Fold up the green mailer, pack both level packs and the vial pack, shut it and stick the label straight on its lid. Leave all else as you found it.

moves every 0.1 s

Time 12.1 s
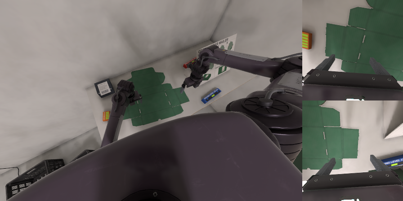C562 R568655356500600500592500538110e610557302 L468661328500600500592500538110e450620240 E477562

R500499499 L500499499
R500497499 L499497499
R499491498e499493501 L499491499e500491502
R499483498e499485501 L500484498e500483502
R500477499e499480501 L500478498e501479502
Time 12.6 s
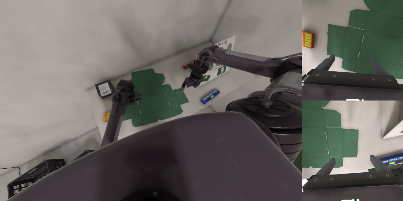C562 R568654356500600500592500538110e610558302 L468660328500600500592500538110e450621240 E477562

R500473498e500479501 L499474498e501479503
R499475499e499480501 L500475499e501479503
R499479499e499482502 L500479499e500479503
R499481499e498482502 L499482499e500479502
R500480499e499481502 L499480499e500479502
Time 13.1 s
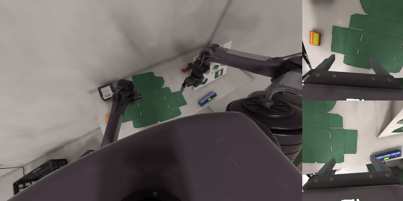C562 R568653356500600500592500538110e611558302 L468659328500600500592500538110e450621240 E477562

R500479499e499482501 L500479498e500479502
R500479498e499481501 L500479498e500479502
R499480498e499481502 L499480498e500479502
R499484499e498483503 L499485499e500479502
R499491499e498490503 L499492499e500486502
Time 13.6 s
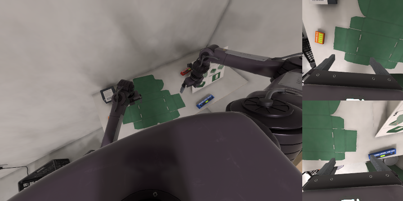C562 R568655356500600500592500538110e610558302 L468661328500600500592500538110e450620240 E477562

hold
hold
hold
hold
L500499498
R498499499501499500500
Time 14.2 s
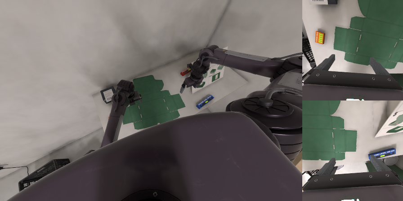C562 R568655356500600500592500538110e610557302 L468661328500600500592500538110e450620240 E477562

R492500503502497501500
R482501509504494502500
R469502515506491504500
R457503519508488505500e488518511
R446502523511486506500e485524511
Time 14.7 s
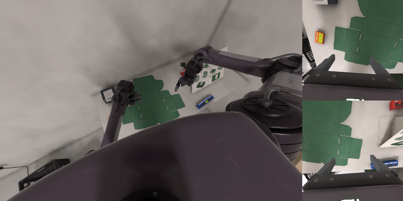C562 R555656363494599508586501551110e607562306 L468661328500600500592500538110e450620240 E477562

R437501523513485508500e482526511
R429498524515484510500e479528511
R423495523516485510500e476533509
R420491521517487511500e473537506
R421488519518490511500e472540500
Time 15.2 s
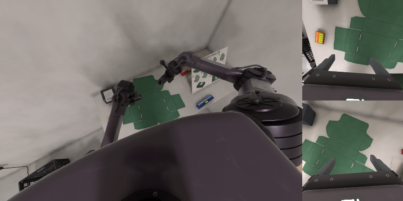C562 R517655377472591530569497572110e595579311 L468661328500600500592500538110e450620240 E477562

R428485517517494511500e470543495
R438483515515499510500e469544489
R451485514513503509500e468543483
R466490513510507507500e467541478
R481497510506510504500e467539473
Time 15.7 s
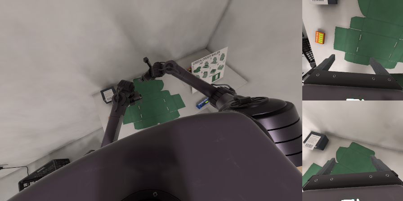C562 R487648386458575552570490571110e579602304 L468661328500600500592500538110e451620240 E477562

R495506506501512502500e468535469
R507515501497514501500e470530467
R516523495494514499500e472526466
R522530489492513497500e474521466
R524533484490512497500e476516469
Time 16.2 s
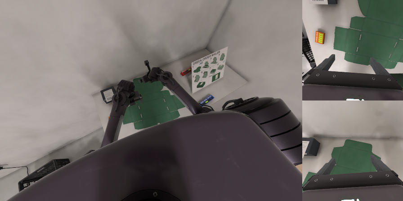C562 R491658386472579555585494553110e563617286 L468661328500600500592500538110e451619240 E477562

R524533479488511497500e479512472
R521531477489509497500e482508476
R518527478490507498500e485505480
R514521481492505498500e489503486
R509514486494503498500e492502492
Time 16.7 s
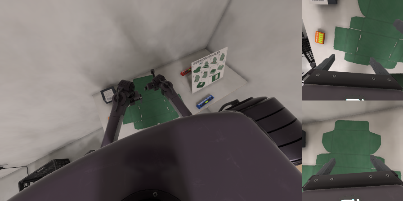C562 R502675375483589541592500540110e554622272 L468661328500600500592500538110e451619240 E477562

R504506492
hold
hold
hold
hold
R500498498
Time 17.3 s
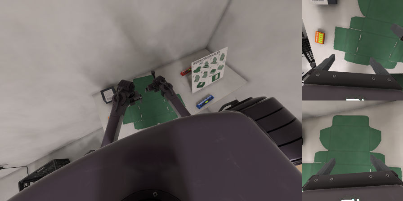C562 R503677374484591539592500539110e553622271 L468661328500600500592500538110e451619240 E477562

R499498497
R499498498
hold
R500499499
hold
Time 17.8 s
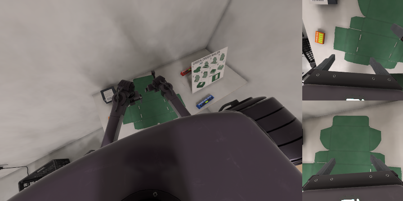C562 R503676373484591539592500539110e553622271 L468661328500600500592500538110e451619240 E477562

B500498499
B501490495
B503477489
B504464484
B505455480
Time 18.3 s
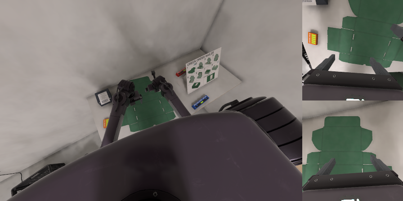C561 R505676374485591539592499538110e553622271 L470661329500600500592500538110e451619240 E477562

B506451478
B506451479
R498498497500500500500 B505457481
B503467485
B502480490
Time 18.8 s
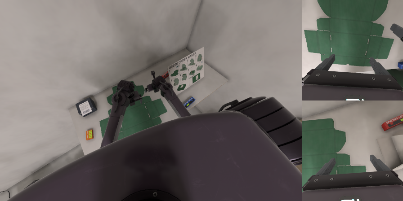C562 R502676372483591539592500538110e550622269 L467661327499600499592501538110e448619238 E477562

hold
hold
hold
hold
hold
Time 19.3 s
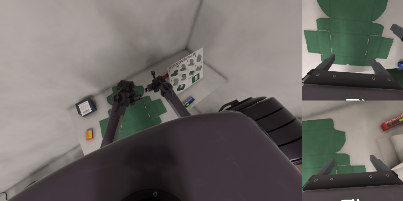C562 R504676373484591539592499538110e555622271 L469661328500600500592500538110e452620241 E477562

hold
hold
hold
hold
hold
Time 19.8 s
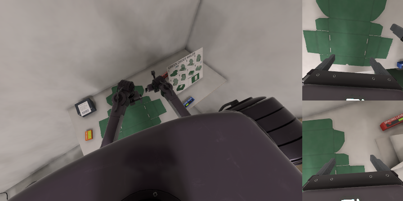C562 R503676373484591539592500538110e553622271 L468661328500600500592500538110e451619240 E477562

R500501499500500500460 L486504499502500501460
R501504499500500500460 L473510499505500502460
R500506499500500500460 L460515499507500503460
R499506498 L451518499508500503500
R499506498 L447519499509500503500
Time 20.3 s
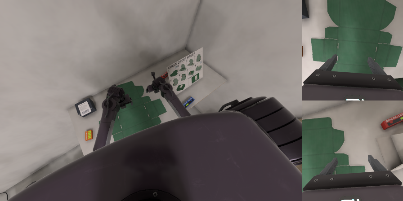C562 R503679373484591539592500538089e553622271 L449668329496599510592500538089e444621234 E477562

R499507498500500500460 L448519499509500504460
R500508498500500500460 L449519499509500504460
R500508498501500500460 L449519499509500504460
R500508498500500500460 L449519499509500504460
R500507498500500500461 L448519500509500504461
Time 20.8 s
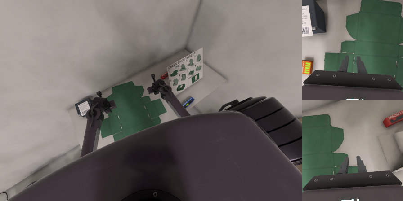C562 R504684373484591539592500538017e554622271 L421679329489596527592500538017e435622225 E477562

R500506499 L448519499509500504500
R500507499 L451518499508500503500
R500506499 L459514499507500503500
R500504499 L470510499506500503500
R501502499 L484505499
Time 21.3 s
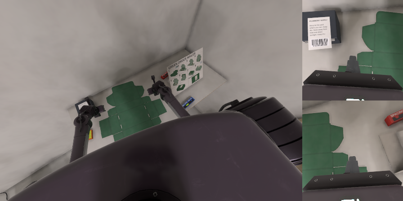C562 R504687373484591539592500538000e554622272 L399688329484591539593500538000e429621221 E477562

hold
hold
hold
hold
hold
L501499498
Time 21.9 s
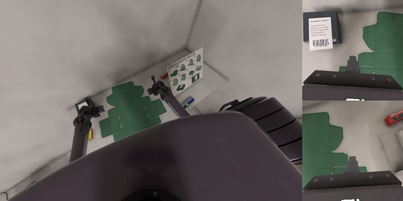C562 R504687373484591539592500538000e554622272 L399688330484591539593500538000e428621222 E477562

R501500499
hold
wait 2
E508499
E530495
E555491
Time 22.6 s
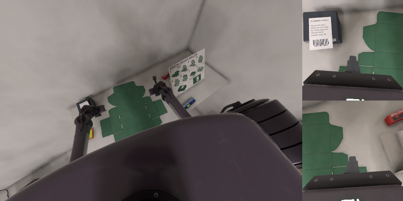C561 R509688372486591540594500535000e556622270 L402688333485591540594500534000e427621224 E479561

E568489
E560490
hold
hold
hold
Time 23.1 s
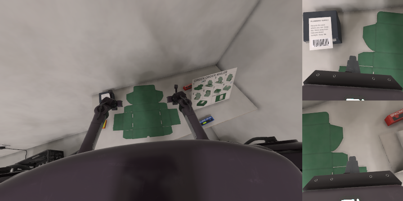C559 R545688364497591542600500509000e563623253 L432688354496591542600500508000e427622242 E494559

hold
hold
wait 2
R499515498 L502515498
R498531496500501500500 L504531498
R498535496 L503535498
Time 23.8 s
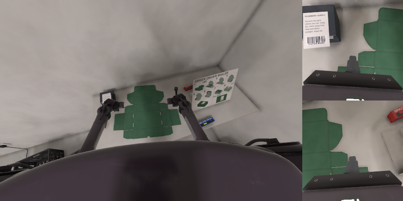C559 R545695363497591542600500508000e562623254 L433695355497591542600500508000e427622245 E495559

R498529498 L503529499
R499520498 L502520499
R500512498 L501512498
R500508498 L500507498
R500507499 L500506499
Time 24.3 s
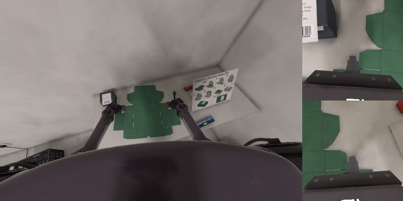C559 R545706363497591542600500507000e561622256 L434706354497591542600500508000e428621247 E495559

R500506500 L500506499
R501505499 L501506499
R501502499
hold
hold
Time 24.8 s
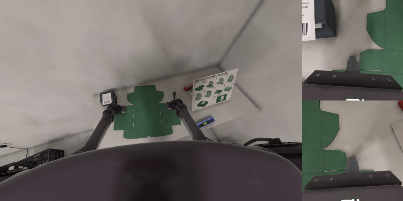C559 R545708363497590543600500507000e561622258 L434708355497590543600500508000e429621249 E495559

R497502498 L504501500
R493502498 L508501500
R489501497 L512501500
R488501498 L512500500
R491501498 L509500500500501499500
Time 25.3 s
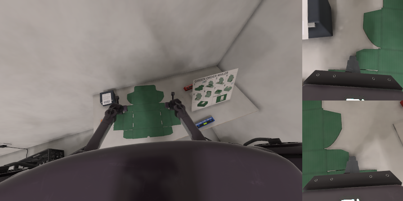C559 R542708363498591542600499507000e560622258 L437708355496591542600501508000e430621249 E495559

R494500499 L504499500
R496497499 L502496500
R496493499 L503492500
R496488498 L504488499
R494485498 L505485498
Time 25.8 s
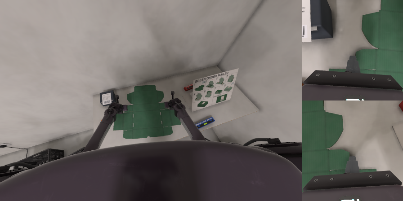C559 R541705362498591542600499507000e560623256 L438704354496591542600501508000e429621247 E495559

R493484498 L507484499
R491485498 L508485500
R490485498 L510485500
R490488498 L510487500
R498499499 L502499499
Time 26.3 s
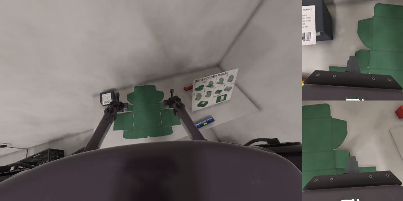C559 R538698362498591542600499507000e560623254 L440697355496591542600501508000e429622246 E495559

R508512499 L492512498
R511518500 L488519498
R510518500 L489518499
R506513500 L494513499
R500508498 L500507498
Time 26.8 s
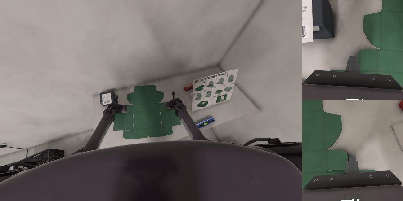C559 R542706362497591542600500507000e561622256 L436706355497591542600500507000e429621247 E495559

R496502498 L505502498
R494498498 L506499499
R493491498 L506492500
R492485498 L507484500
R490482498 L510481499
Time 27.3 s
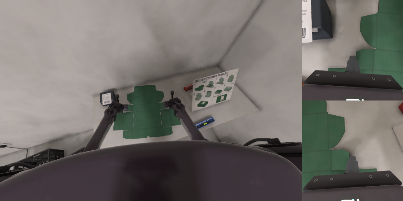C559 R539702362498591542600499507000e560623255 L439702355497591542600500508000e430622247 E495559

R487482498 L513482500e499500499
R484484498 L516484500
R481487498 L518487501
R477489497 L523489501
R472491497 L528491502
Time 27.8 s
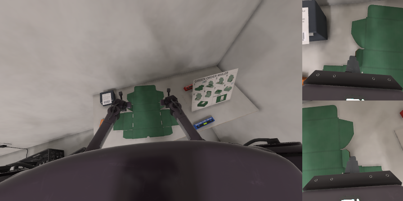C559 R530695362497591542600500507000e559623255 L448694356497591542600500507000e430622247 E495559

R471495498 L529495503
R470500497 L531499502
R470506496 L530505501
R473510496 L527510500
R478514497 L523515501
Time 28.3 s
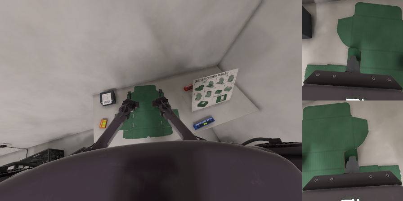C559 R515698360497591542600500507000e553622258 L464697357497591542600500507000e436622251 E495559

R481518497 L519518501
R487519498 L514519500
R491518498 L509518499
R496512498 L504512499
R499503498 L501502499
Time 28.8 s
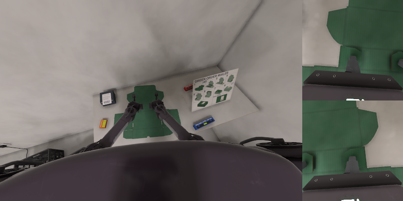C559 R509706360497590543600500507000e548621262 L469705357497591542600500507000e441621256 E495559

R501486498 L499485499
R503469496 L498468497
R507463488 L495463487
R511470475 L493470474
R519484460 L487484458
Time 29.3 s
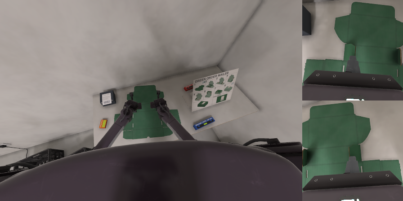C559 R513691353497591542600500507000e554623253 L467691349497591542600500507000e435623246 E495559

R528497450 L481497445
R537505448 L473506442
R542508451 L467508445e473490451
R544509454e528487454 L464509448
R544509456 L464510449
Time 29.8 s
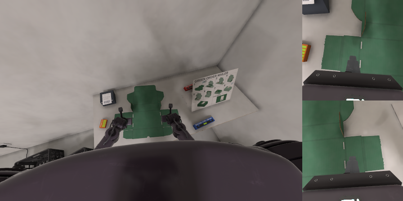C559 R534695327497591542600500507000e570620227 L450695320497591542600500507000e421619219 E495559

R544511456 L464511449
R542513458 L467513451
R528518469 L478519465
R513523483 L490523482
R504520494 L497520494
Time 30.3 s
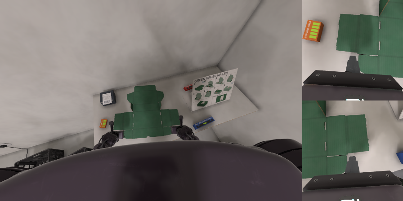C558 R549704311497591542600500507000e577613213 L438704303497591542600500507000e414611205 E495559

R501514500 L500513499
R500509501 L500508500
R500506499 L500506499
R500504498 L501505498
R500504498 L501504499
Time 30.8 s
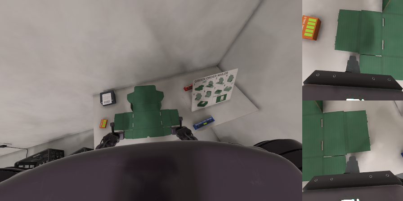C558 R549708311497590543600500507000e577614214 L438708303497590543600500507000e415612206 E495559

hold
hold
R496503499 L504502501
R492502500 L508501503
R488502500 L511501503
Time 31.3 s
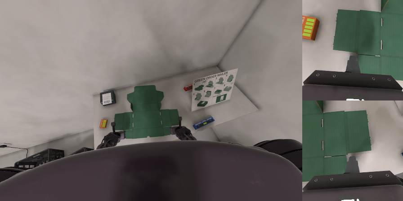C558 R547708311498591542600499507000e576614214 L440708303497591542600500507000e415612206 E495559

R488502500 L509501502
R490501500 L506501501
R493500500 L503499501
R496497500 L502496501
R496493500 L503492501
